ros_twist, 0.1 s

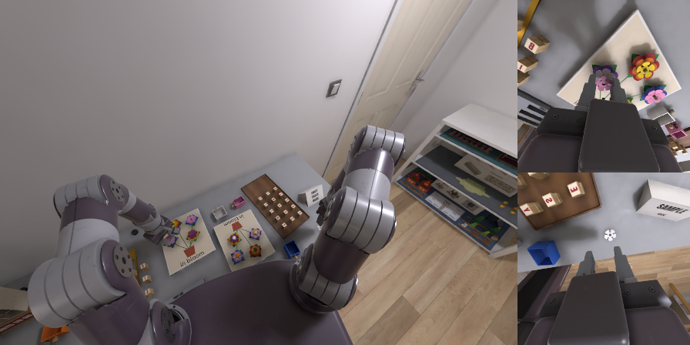R 280 -404 111, -1 1 -100, 23 -97 -1, 38. L 416 263 68, 0 0 -100, 76 -65 0, 29. Base. Head -17 50. Camera 16 -24 866, 62 -19 -76, -30 -96 0

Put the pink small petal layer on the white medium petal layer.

right_twist: {linear: {x: 0.000, y: 0.000, z: 0.000}, angular: {x: 0.00, y: 0.00, z: 0.00}}
right_gripper: {position: 0.038}
left_twist: {linear: {x: 0.000, y: -0.001, z: -0.018}, angular: {x: 0.00, y: 0.00, z: 0.00}}
left_gripper: {position: 0.027}
cmd_vel: {linear: {x: 0.000, y: 0.000}, angular: {z: 0.00}}
head: {pan: 0.00, tilt: 0.00}
